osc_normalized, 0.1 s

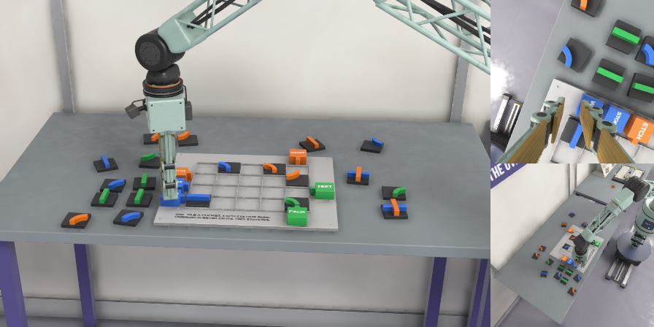R 945 -374 76, -1 0 -100, 27 -96 0, 31. Base. Camera 645 1169 926, 7 -89 -45, -100 -8 0

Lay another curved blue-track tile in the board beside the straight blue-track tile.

[0.099, 0.059, 0.001, -0.002, 0.001, 0.103, 0.64, 0.000, 0.000, 0.000]
